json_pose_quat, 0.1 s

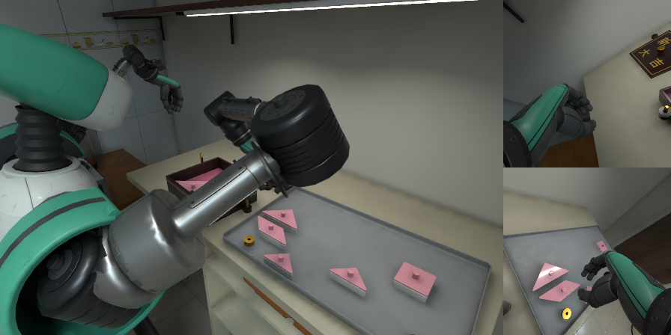R 482 -103 160, -1 -1 -100, 56 -83 0, 24, tips 15 27 124, 24 66 125, 6 66 125, -10 40 66, -21 39 59. L 529 430 245, 1 -1 -100, -98 -18 -1, 18, tips 15 -30 124, 21 -63 125, 4 -63 125, -12 -64 121, -28 -65 109. Base. Camera 37 -533 529, 59 66 -46, 73 -68 -3
{"right": {"position": [0.482, -0.103, 0.160], "rotation": [0.002, 0.957, 0.291, -0.006], "gripper": 0.024, "thumb": [0.015, 0.027, 0.124], "index": [0.024, 0.066, 0.125], "middle": [0.006, 0.066, 0.125], "ring": [-0.010, 0.040, 0.066], "little": [-0.021, 0.039, 0.059]}, "left": {"position": [0.529, 0.430, 0.245], "rotation": [0.001, 0.768, -0.641, 0.005], "gripper": 0.018, "thumb": [0.015, -0.030, 0.124], "index": [0.021, -0.063, 0.125], "middle": [0.004, -0.063, 0.125], "ring": [-0.012, -0.064, 0.121], "little": [-0.028, -0.065, 0.109]}, "base": [0.000, 0.000, 0.000]}

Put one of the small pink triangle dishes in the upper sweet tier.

{"right": {"position": [0.484, -0.173, 0.151], "rotation": [0.002, 0.972, 0.236, -0.006], "thumb": [0.015, 0.028, 0.124], "ring": [-0.010, 0.041, 0.065]}, "left": {"rotation": [0.000, 0.768, -0.641, 0.004], "thumb": [0.015, -0.029, 0.124], "ring": [-0.012, -0.063, 0.121]}}
